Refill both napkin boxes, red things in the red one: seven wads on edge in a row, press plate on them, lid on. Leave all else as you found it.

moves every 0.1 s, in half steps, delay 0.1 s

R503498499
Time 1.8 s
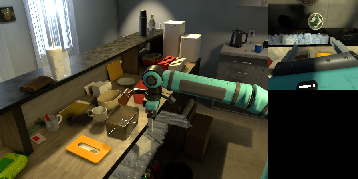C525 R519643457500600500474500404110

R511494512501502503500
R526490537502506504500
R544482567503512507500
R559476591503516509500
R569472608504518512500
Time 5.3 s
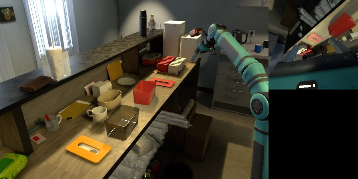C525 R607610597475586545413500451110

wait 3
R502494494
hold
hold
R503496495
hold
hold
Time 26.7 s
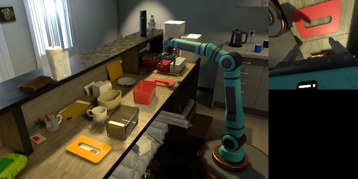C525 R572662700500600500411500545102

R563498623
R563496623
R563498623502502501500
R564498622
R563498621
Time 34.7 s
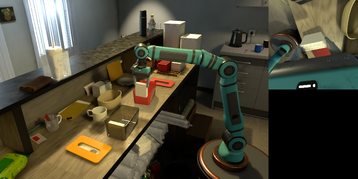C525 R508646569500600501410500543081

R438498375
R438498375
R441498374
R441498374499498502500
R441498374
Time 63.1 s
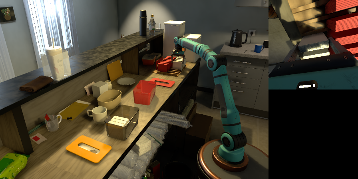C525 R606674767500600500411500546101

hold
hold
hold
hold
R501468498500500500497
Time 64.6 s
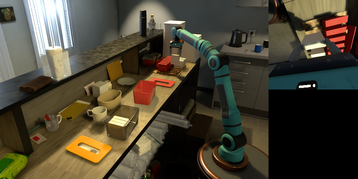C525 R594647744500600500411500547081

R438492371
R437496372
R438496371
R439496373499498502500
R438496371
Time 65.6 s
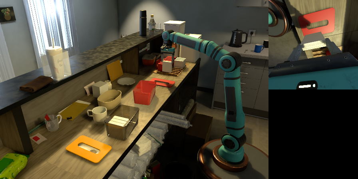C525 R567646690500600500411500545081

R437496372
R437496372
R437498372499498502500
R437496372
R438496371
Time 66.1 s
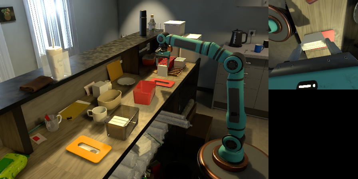C525 R554646663500600500410500544081

R437496372
R437496372
R437496372499498502500
R437496372
R438496371
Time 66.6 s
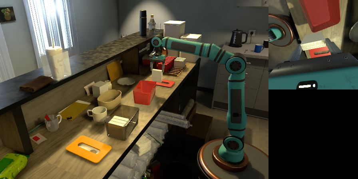C525 R540646637500600500410500543081

R437496372
R437498372
R437498372498498499500
R437498372
R436498371
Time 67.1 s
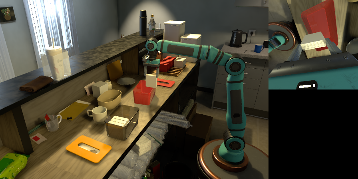C525 R527646610500600500409500542081

R436496374499498502500
R436498374
R436498374
R437498372
R437498372
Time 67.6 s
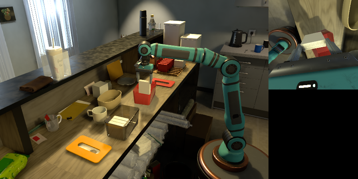C525 R513646583500600501409500542081

R438496375499498502500
R438498375
R438496375
R438498375
R438498375498498499500
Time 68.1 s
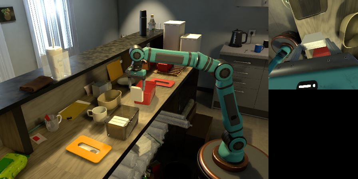C525 R500646556500600501409499541081

R438498375
R438498375
R441498377
R444496384499498502500
R455496406
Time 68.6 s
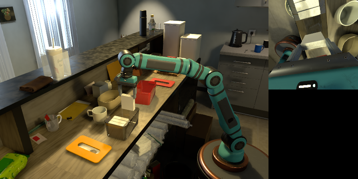C525 R486646529500600501408500540081

R467496431
R484498463
hold
hold
R502496501
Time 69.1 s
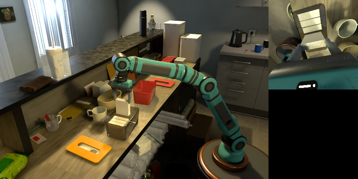C525 R481646517500600500408500539081

hold
hold
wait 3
R504498505
hold
R504496505
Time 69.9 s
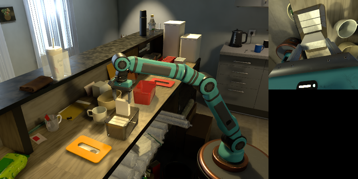C525 R480646517500600500408500539081

hold
R503496502
hold
R503504502
R502524501
R500550500
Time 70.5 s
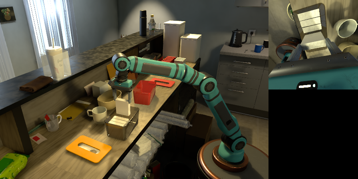C525 R481646518500600500408500539081

R500574500
R502584501
R502580501
R502568501
R501554498
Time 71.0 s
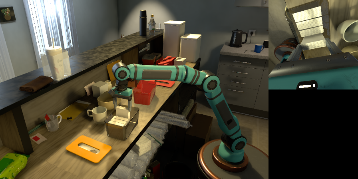C525 R480661517500600500408500539081

R501546496
R501538496
R499530497
hold
R503504499500500500516
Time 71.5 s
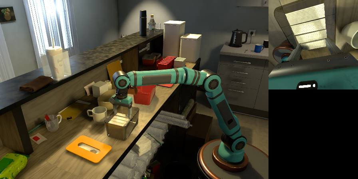C525 R480672516500600500408500539081

hold
hold
hold
hold
hold
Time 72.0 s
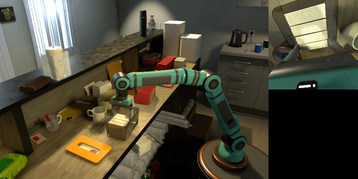C525 R480673516500600500408500539097

hold
R502470504
R503446507
R512434521
R523444540
R538464572
R551480598500502500505
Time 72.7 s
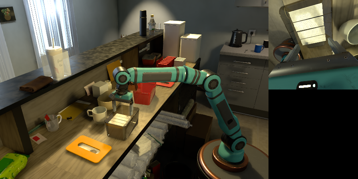C525 R481664519500600500408500539097

R561492617
R566496623
R565496625
R565498625
R565496625500502500500
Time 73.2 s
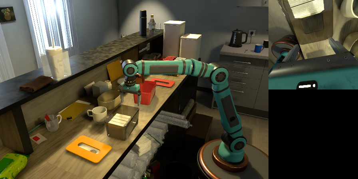C525 R493662542500600500408500540102

R565498625
R565496625
R565498625
R565496625
R565498627
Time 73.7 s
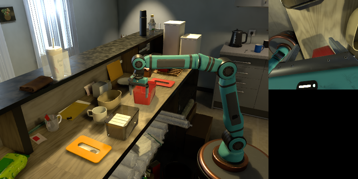C525 R506662568500600499409500541102

R565496627
R565496625502502501500
R565498625
R566498623
R565498625501502498500
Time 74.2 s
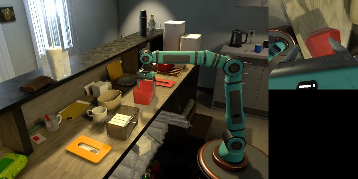C525 R519662594499600499409500541102

R563498623
R563496623
R563498623
R566498623
R566498623502502501500
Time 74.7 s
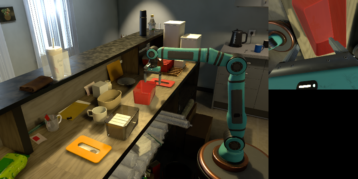C525 R532662621500600499409500542102

R565496625
R563496623
R563498623
R563498623
R563498623503502499500
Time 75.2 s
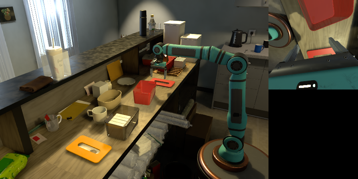C525 R546662647499600499410500543102

R563498623
R563498623
R563496623501502498500
R563498623
R563498623
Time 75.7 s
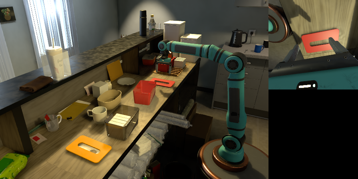C525 R559662674499600499410500543102

R564498622
R564496622
R564498622
R564498622
R564498622503502499500
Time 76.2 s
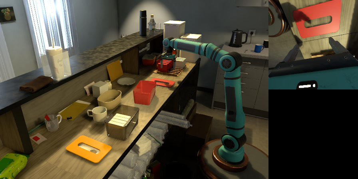C525 R572662700500600499410500544102

R564496622
R564498622
R564498622500502500500
R564498622
R564498622
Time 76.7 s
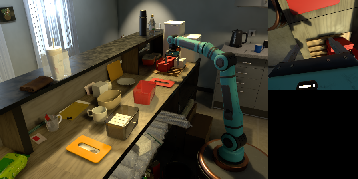C525 R586662727500600500411500545102

R564496622
R564496622
R564498622
R564498622503502499500
R564498619
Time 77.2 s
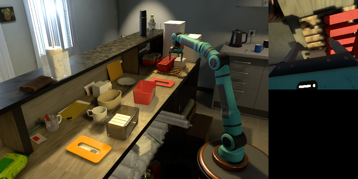C525 R599662753500600499411500545102

R560498611
R550498590
R537498566
R521496536500500500500
hold
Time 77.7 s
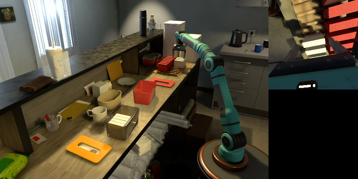C525 R610663776500600500411500546102

hold
hold
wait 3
R501496496
R500496493
hold
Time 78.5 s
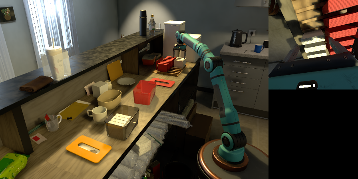C525 R611662778500600500411500546102

hold
hold
R502516497
R503534495
R503548495
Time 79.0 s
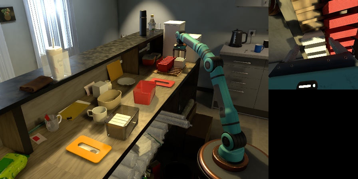C525 R611664777500600500411500546102

R503546495
R502540497
R501530498
R501516498
hold
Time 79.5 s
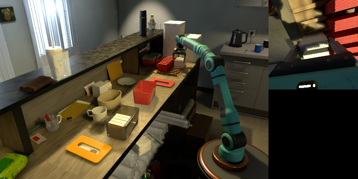C525 R611673777500600500411500546102

hold
R502496497500502500483
hold
hold
hold
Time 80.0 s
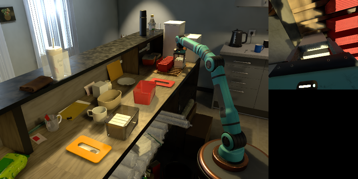C525 R611674777500600500412500547087

hold
R501498498500498500497
hold
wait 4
R501496498500500500497
R501496498500500500509
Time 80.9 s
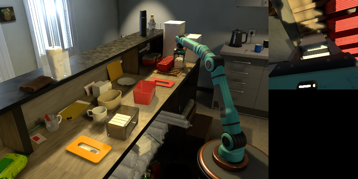C525 R611674777500600500411500546084

R502490497
R502464497500500500497
R502434494500500500509
R497414486
R488410472500500500497
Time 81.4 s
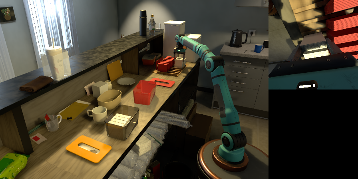C525 R611669777500600499411500546082

R472420442
R458428416502500501500
R447434393
R444438384
R442450380
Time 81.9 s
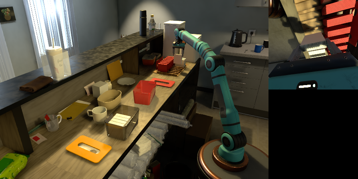C525 R605653765500600500411500546080

R439464376
R437480372
R436490371
R437496369
R437496369500498500500
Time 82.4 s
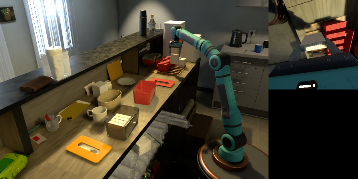C525 R592646739500600500411500546080

R438496371
R438496371
R438496371
R437496369499498502500
R437496369
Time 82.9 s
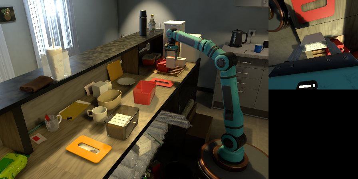C525 R578646712500600501411500545080

R437496369
R437496372
R438496371
R437498369500498500500
R437496369
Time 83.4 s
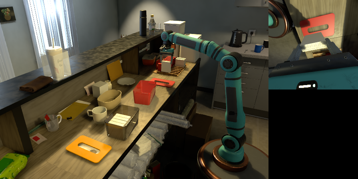C525 R564646685500600500411500545080

R436498371
R436496371499498502500
R437496369
R437496369
R437498369
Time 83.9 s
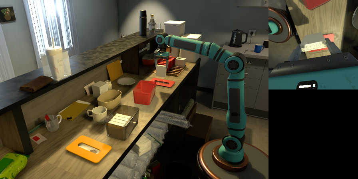C525 R551646657500600501410500544080

R436496371
R436496371499498502500
R436496371
R437498369
R437498369
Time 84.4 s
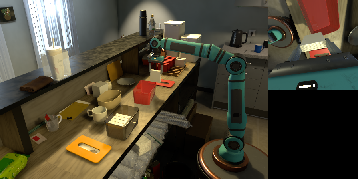C525 R537646630500600501410500543080

R436496371498498499500
R436496371
R435498373
R436498371499498502500
R436498371
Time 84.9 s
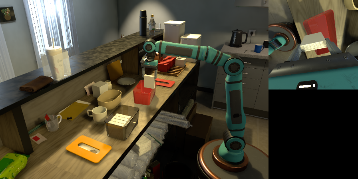C525 R523646603501600501409500542080

R436498371
R436498371
R436498374
R437498372497498501500
R436498374
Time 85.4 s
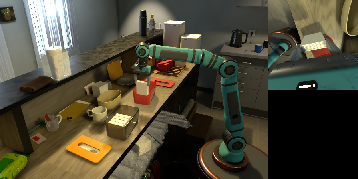C525 R509646576500600501409500541080

R437498372
R435498373500498500500
R437498372
R436498374
R439498376
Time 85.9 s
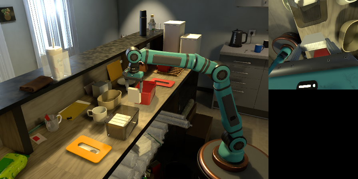C525 R496646548500600501408500540080

R444496384
R454496405497498501500
R469496432
R483498464
hold
